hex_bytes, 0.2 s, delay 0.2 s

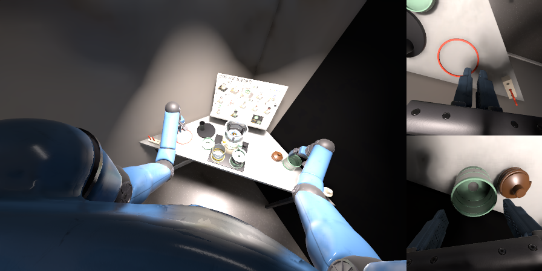R 609 796 359, 10 98 18, -88 0 48, 94. L -168 732 524, -4 100 6, -83 0 -55, 13. Base. Camera 1715, 0 83 55, 100 0 0

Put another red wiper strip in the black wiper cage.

80080080080080080000067A97A8CC7DB81B64ADD6800800800
